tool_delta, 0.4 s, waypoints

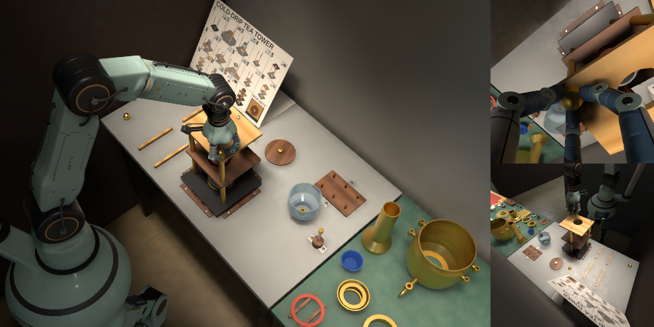R -63 1223 864, 0 100 0, 41 0 91, 20, tips 0 -18 146, 15 9 146, -15 10 146. Base. Camera 2256, 0 83 56, 100 -1 0

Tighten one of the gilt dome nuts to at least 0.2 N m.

R500500499500501603485t500512495i483491491m514488491 B500500500
